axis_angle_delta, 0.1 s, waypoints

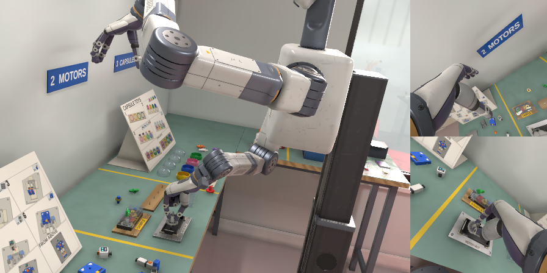R 368 98 61, 4 1 -100, 100 -1 4, 1, tips 15 36 124, 16 58 125, 7 45 64, -10 41 58, -22 41 52. L 568 126 514, 0 0 -100, -100 0 0, 96, tips 15 12 123, 21 -106 124, 4 -106 125, -13 -107 122, -28 -104 102. Camera 133 1205 688, 14 -94 -30, -97 -19 13

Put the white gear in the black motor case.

right position: 0.0 0.1 -1.5; rotation: -0.52 0.42 0.75 0.7; gripper: 0.0; thumb: 0.1 0.7 -0.2; index: 0.1 -0.6 -0.2; middle: 0.0 0.0 0.0; ring: 0.0 0.0 0.0; little: 0.1 -0.1 0.1
left position: 0.0 0.0 0.0
